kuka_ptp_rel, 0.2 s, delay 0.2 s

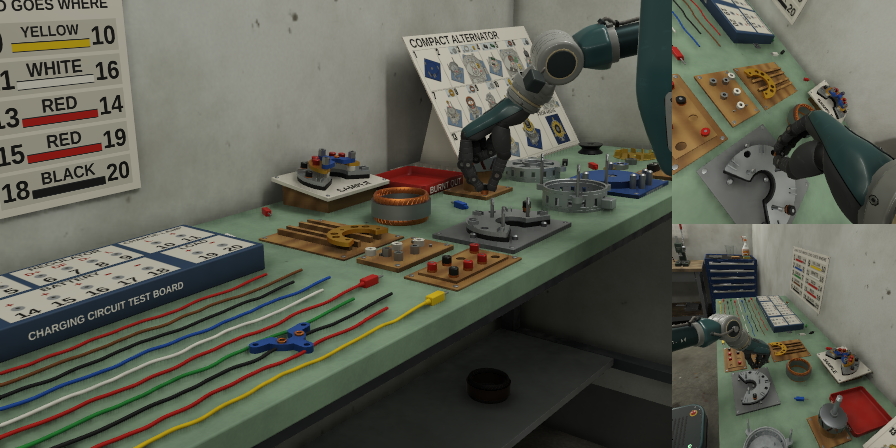R joints 87 78 -100 114 70 -44 23, 504 -272 81, -1 0 -100, 93 36 -1, 5, tips 15 36 125, 23 54 125, 7 57 127, -10 43 56, -22 42 51. Torso joints 711. Base. Camera -178 815 368, 66 -71 -27, -74 -67 -4

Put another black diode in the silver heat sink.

PTP_REL {A1 0.22, A2 -0.68, A3 -3.54, A4 -3.76, A5 2.64, A6 3.93, A7 -4.60}
GRIP(0.0)
